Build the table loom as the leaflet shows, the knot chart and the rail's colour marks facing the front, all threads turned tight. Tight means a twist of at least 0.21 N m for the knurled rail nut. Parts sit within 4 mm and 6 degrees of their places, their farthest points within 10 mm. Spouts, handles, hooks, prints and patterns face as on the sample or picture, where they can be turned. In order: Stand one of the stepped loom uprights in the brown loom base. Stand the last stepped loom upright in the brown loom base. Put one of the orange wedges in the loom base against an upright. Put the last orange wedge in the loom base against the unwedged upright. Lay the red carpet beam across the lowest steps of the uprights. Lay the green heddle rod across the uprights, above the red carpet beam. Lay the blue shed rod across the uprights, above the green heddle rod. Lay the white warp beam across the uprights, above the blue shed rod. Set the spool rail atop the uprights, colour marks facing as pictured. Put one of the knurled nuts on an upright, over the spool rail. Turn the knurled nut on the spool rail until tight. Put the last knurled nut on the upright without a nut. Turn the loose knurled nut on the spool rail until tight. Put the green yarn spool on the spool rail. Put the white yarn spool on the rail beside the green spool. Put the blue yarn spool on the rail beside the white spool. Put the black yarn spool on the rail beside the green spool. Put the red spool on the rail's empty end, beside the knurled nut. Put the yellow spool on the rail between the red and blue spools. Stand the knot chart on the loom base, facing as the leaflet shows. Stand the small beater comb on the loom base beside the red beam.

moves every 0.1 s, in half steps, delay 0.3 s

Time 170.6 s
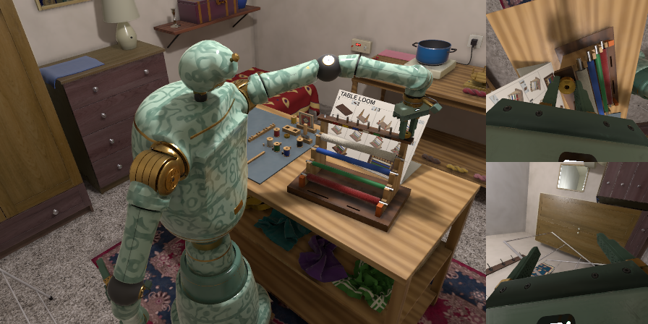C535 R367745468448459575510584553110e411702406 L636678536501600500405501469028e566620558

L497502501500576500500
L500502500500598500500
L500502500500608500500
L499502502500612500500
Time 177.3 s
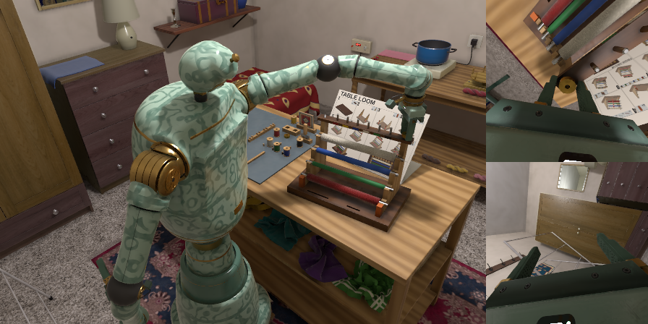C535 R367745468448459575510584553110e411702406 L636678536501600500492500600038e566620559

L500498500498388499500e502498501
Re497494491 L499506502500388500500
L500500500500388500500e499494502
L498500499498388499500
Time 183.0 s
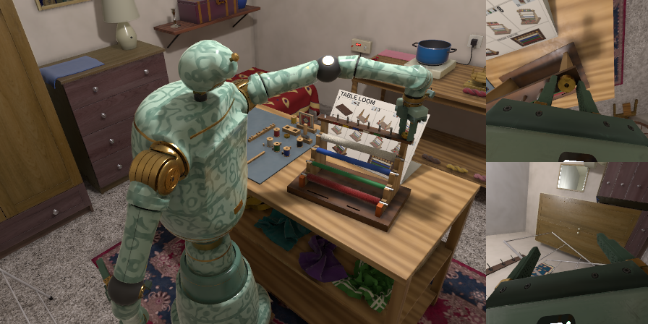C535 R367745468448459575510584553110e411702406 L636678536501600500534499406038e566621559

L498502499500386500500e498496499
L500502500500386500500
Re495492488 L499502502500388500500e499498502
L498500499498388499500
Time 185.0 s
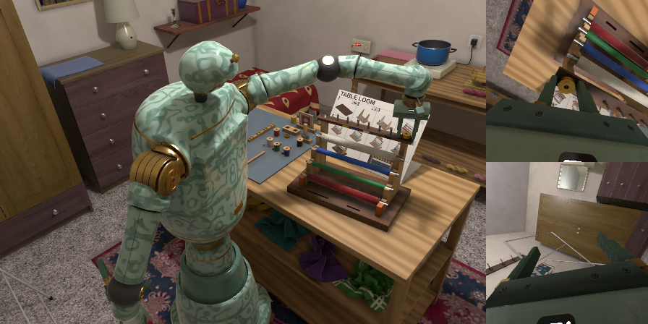C535 R367745468448459575510584553110e411702405 L636678536501600500404501528038e566620559

L498504499500490500500
L498504499500524500500
L499504497500560500500
L499504497500584500500
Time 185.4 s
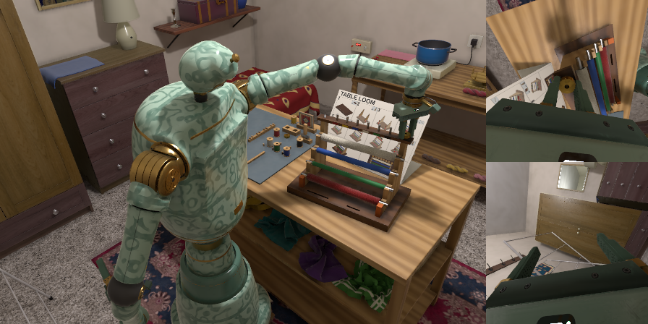C535 R367745468448459575510584553110e411702405 L636678536501600500405501469027e566620559

L498504499500600500500
L498504499500608500500
L498504499500612500500
L498504499500612500500
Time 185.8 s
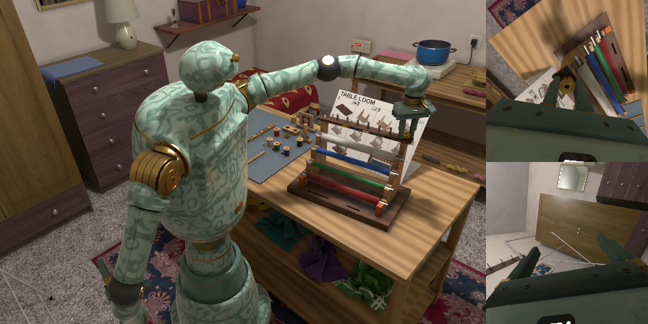C535 R367745468448459575510584553110e411702405 L636678536501600500400501504027e566620559

L498504499500612500500
L498504499500610500500e501498496
L500504500502610501500
L498504499502610501500
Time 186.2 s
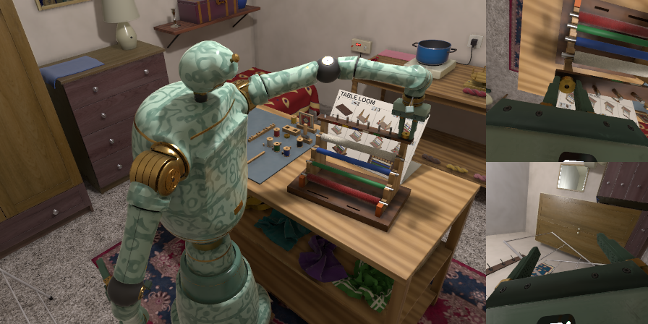C535 R367745468448459575510584553110e411702405 L636678536501600500432501573027e566622561

L498504499500608500500
L498504499502610501500
L498504499502610501500
L498504499502610501500
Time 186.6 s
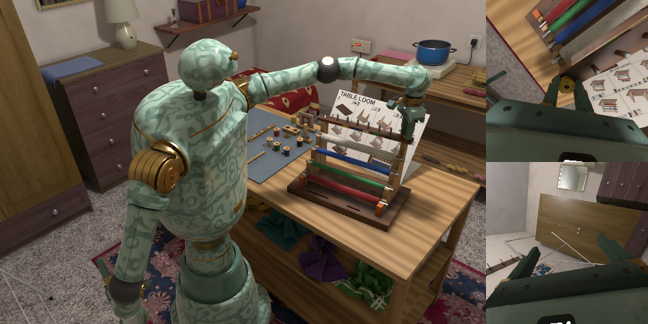C535 R367745468448459575510584553110e411702407 L636678536501600500504500600027e567623561

L499504497502610501500
L499502497503610499500
L499502497503610499500
L498504499500610500500
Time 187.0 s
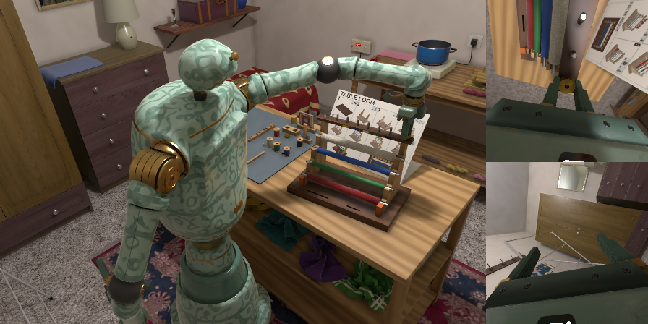C535 R367745468448459575510584553110e411702407 L636678536501600499574500567027e566623561

L498504499500610500500
L499504497503610499500
L499502497503608499500
L499502497500610500500
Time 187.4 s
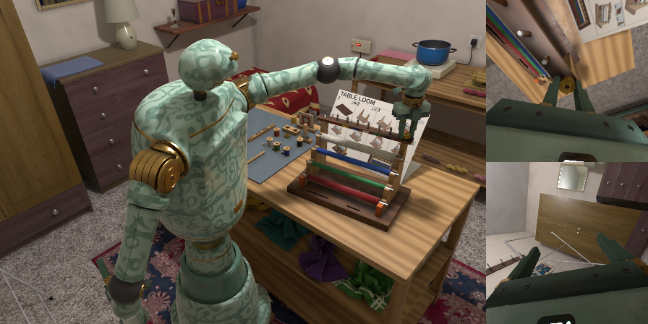C535 R367745468448459575510584553110e411702407 L636678536501600499600499495027e567623560

L497502497500610500500
L497502497500610500500
L498502499500608500500
L498502499502610501500
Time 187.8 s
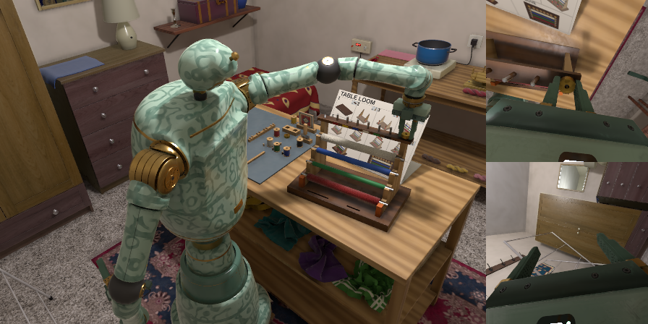C535 R367745468448459575510584553110e411702407 L636678536501600500567499426027e567623560

L498502499502610501500
L498502499502606501500
L498502499502588501500
L498502499502564501500
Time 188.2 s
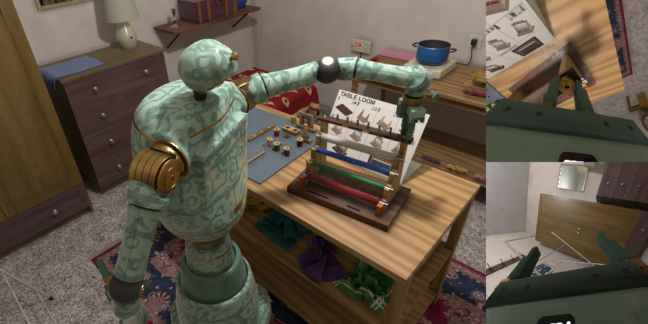C535 R367745468448459575510584553110e411702407 L636678536501600500495500400027e567623561

L498502499500534500500
hold
L498502499500502500500
hold
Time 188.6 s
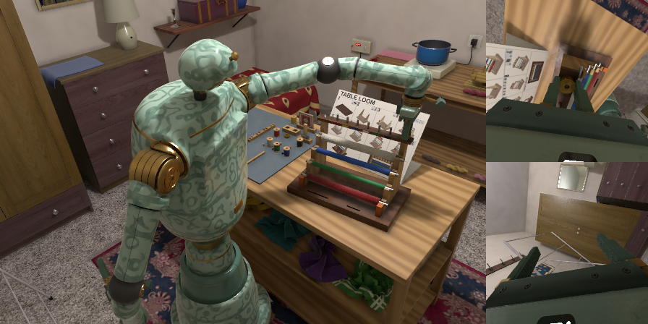C535 R367745468448459575510584553110e411702407 L636678536501600499437500423027e567623560

L498502499500500500511
hold
hold
L499502502
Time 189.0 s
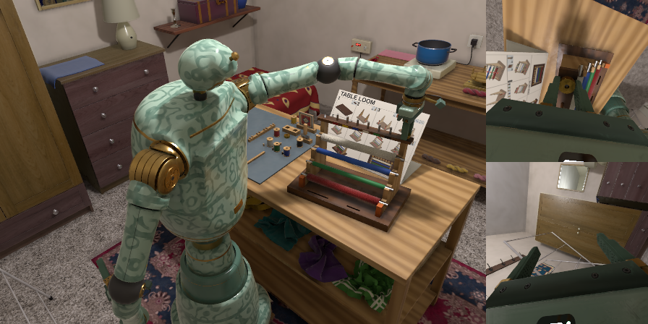C535 R367745468448459575510584553110e411702407 L636678536501600499432500426027e567623560

L499502502500494500500
L499502502500460500500
L500502500500422500500
L498502499500398500500
L498502499500390500500
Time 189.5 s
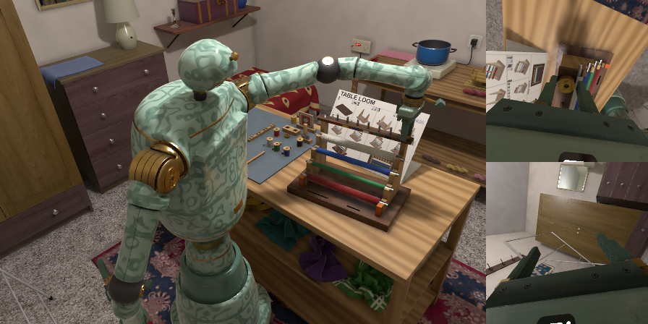C535 R367745468448459575510584553110e411702407 L636678536501600499433500425038e567623561

L500500500500388500500
L500502500500388500500e499496496
L500502500500386500500
L497504501498386499500e501496504
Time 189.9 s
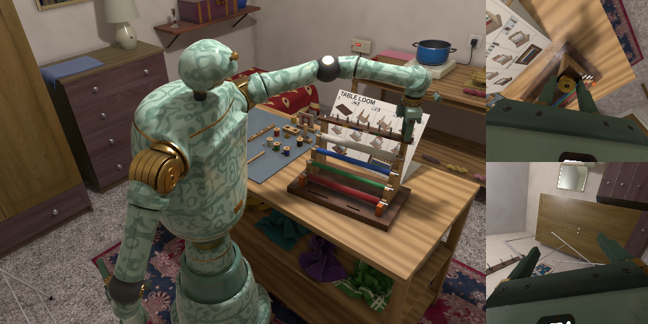C535 R367745468448459575510584553110e411702407 L635679536501600500483500401038e566621560

L500500500498386499500
L497502501500386500500e498496499
L498500499500386500500
Re495492490 L498502499500388500500e499498502
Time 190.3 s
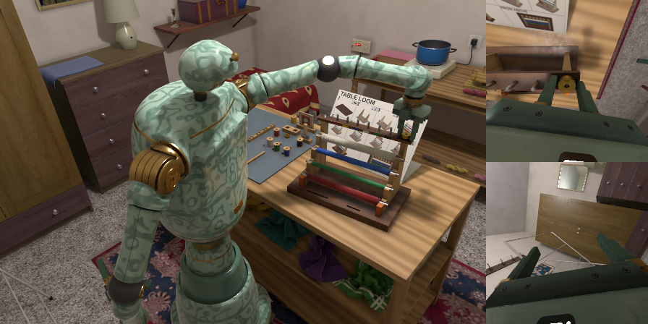C535 R367745468448459575510584553110e411702406 L636679536501600500568499427038e566621559

L500502500498388499500
L499504502498386499500e500498500
L500502500500386500500
L497502501499386502500e501500496
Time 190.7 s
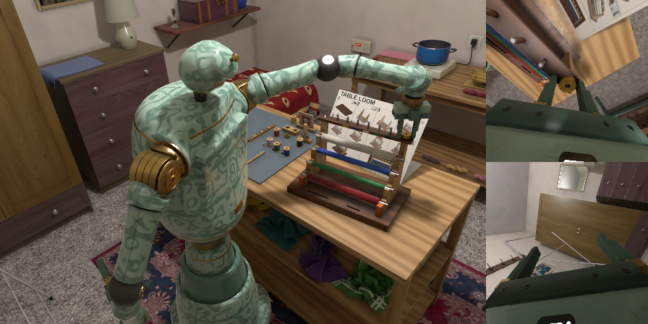C535 R367745468448459575510584553110e411702406 L636678536501600500600499500038e566620560

L498500499498388499500
L499502502498386499500e499498502
L499502502498386499500
L497504501499386502500e499496496
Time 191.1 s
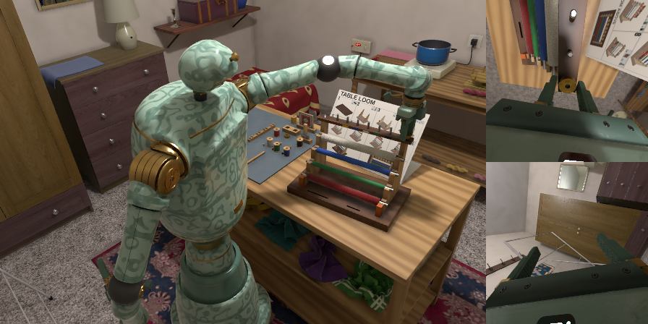C535 R367745468448459575510584553110e411702406 L636678536501600500568499573038e566621559

L498502499500386500500
L498502499500386500500e500494500
L500500500498388499500
Re495494488 L500502500498388499500e499500502
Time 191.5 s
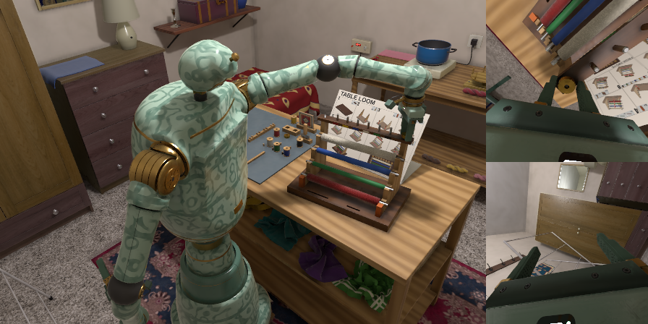C535 R367745468448459575510584553110e411702406 L636678536501600500493500600038e566621559

L500500500500386500500
Re496492492 L497504501500386500500e500498500
L498502499498386499500
L500502500498390499462
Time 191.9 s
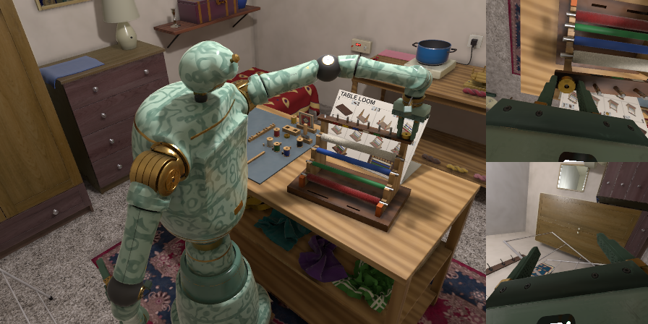C535 R367745468448459575510584553110e411702405 L636678536501600500423501564038e566620559

L500502500500416500500
L498504499500450500500
L498504499500490500500
L498504499500526500500
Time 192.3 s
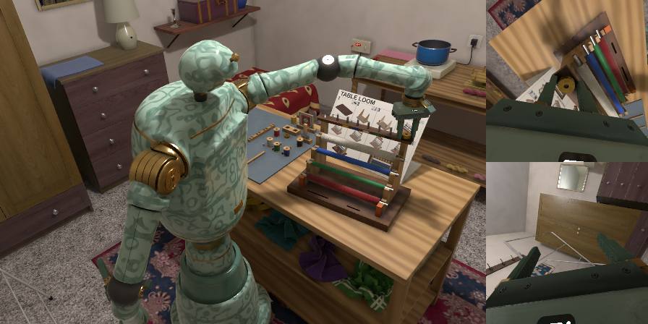C535 R367745468448459575510584553110e411702406 L636678536501600500401501487028e566620559

L498504499500560500500
L498504499500584500500
L498504499500600500500
L498504499500608500500
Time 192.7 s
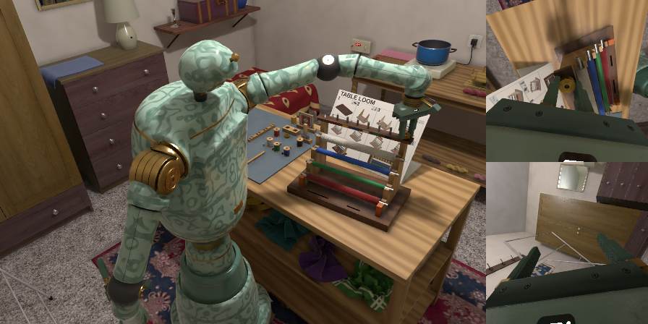C535 R367745468448459575510584553110e411702406 L636678536501600500403501474027e566619559

L500504500500612500500
L500504500502610501500
L498504499502610501500
L498504499500610500500
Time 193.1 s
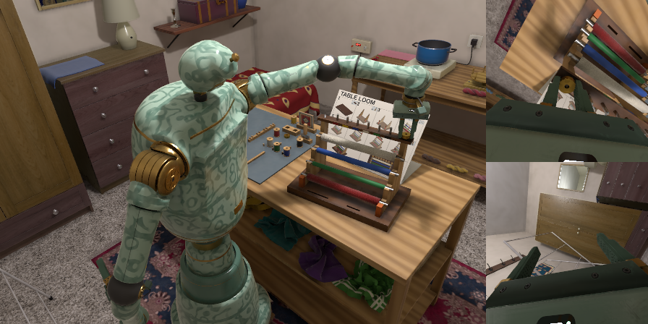C535 R367745468448459575510584553110e411702406 L635678536501600500408501540027e566621560

L498504499500610500500e500494500
L498504499500610500500
L498504499502610501500e499490496
L498504499502610501500
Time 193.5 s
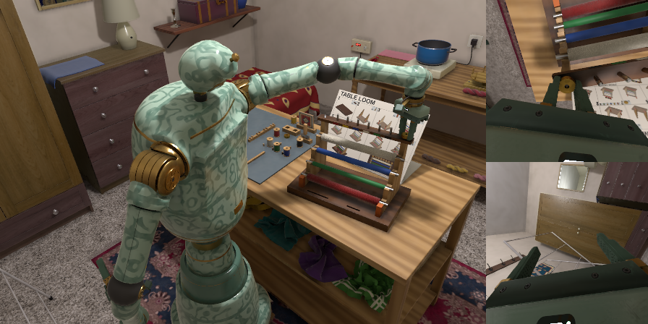C535 R367745468448459575510584553110e411702406 L636678536501600500464501593027e567623561

L498504499502610501500
L499504497502610501500
L499504497502610501500
L498504499502610501500
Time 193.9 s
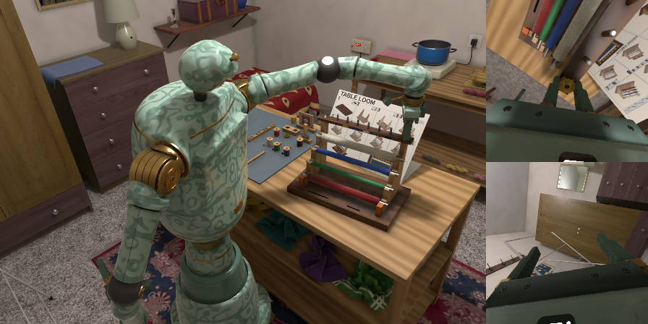C535 R367745468448459575510584553110e411702406 L636678536501600499541500591027e566622561

L498504499503610499500
L498504499501610498500
L499504497500610500500
L499502497500610500500
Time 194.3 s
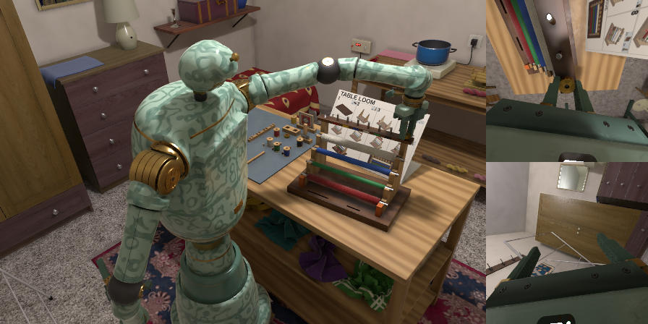C535 R367745468448459575510584553110e411702406 L636679536501600499594499535027e567623561

L499502497502610501500
L499502497500610500500
L497502497500610500500
L497502497500610500500
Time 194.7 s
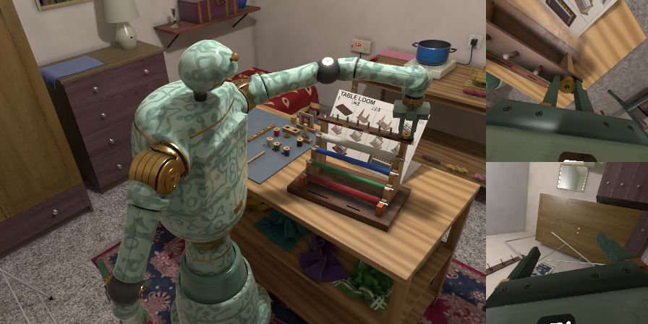C535 R367745468448459575510584553110e411702406 L636679536501600500591499458027e567623561

L498502499500610500500
L496504499500606500500
L498504499500590500500
L498502499500568500500
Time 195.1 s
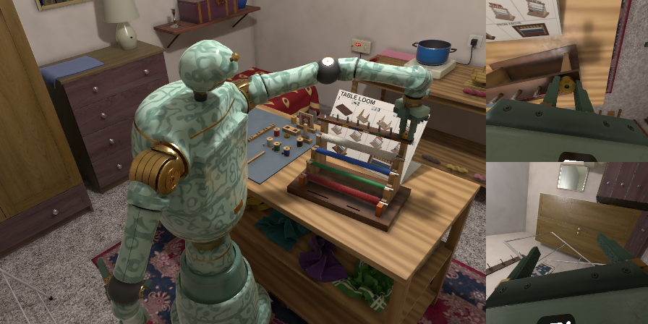C535 R367745468448459575510584553110e411702406 L636679536501600500534500406027e567623561

L500502500500538500500
L498502499500516500500
hold
hold
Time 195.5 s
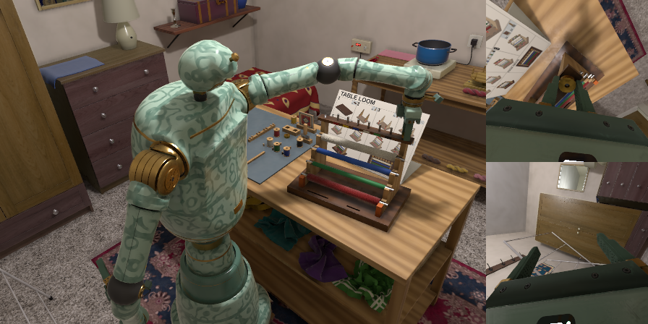C535 R367745468448459575510584553110e411702406 L636679536501600500473500404030e567623561

L500502500500544500500
L500502500500580500500
L498502499500562500500
L498502499500524500500
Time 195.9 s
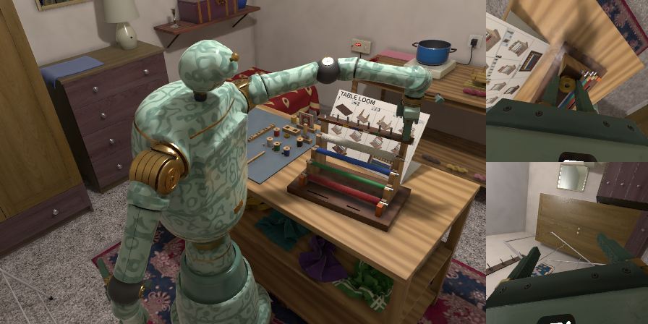C535 R367745468448459575510584553110e411702406 L636679536501600500467500406029e567623561

hold
hold
L499502497500502500515
hold
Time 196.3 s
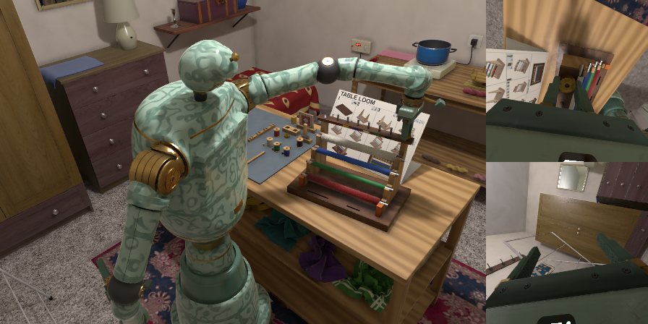C535 R367745468448459575510584553110e411702406 L636679536501600500434500425027e567623561

hold
L499502502
hold
hold
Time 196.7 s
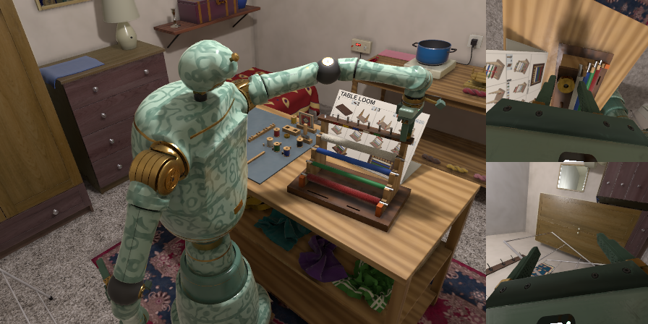C535 R367745468448459575510584553110e411702406 L636679536501600500433500425042e567623561

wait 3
L499504502
hold
hold
L500502500
hold
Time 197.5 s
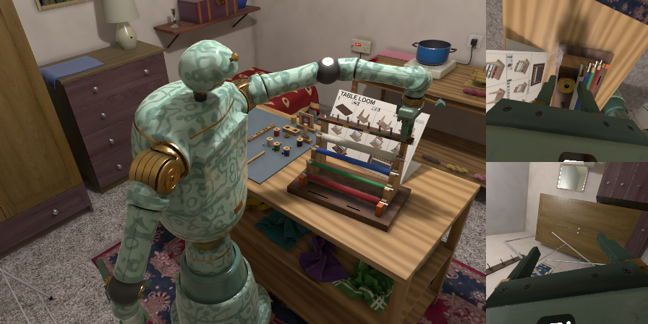C535 R367745468448459575510584553110e411702406 L636679536501600500433500425042e567623561

L500498500
L500482500
L499464502
L496460507
L492466518
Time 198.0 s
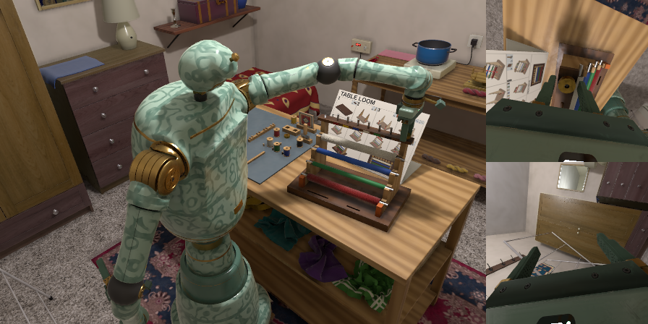C535 R367745468448459575510584553110e411702406 L636679536501600500433500425042e567623560

L487476540500494500500
L480484563500486500500
L472494583500482500500
L464500595499480502500
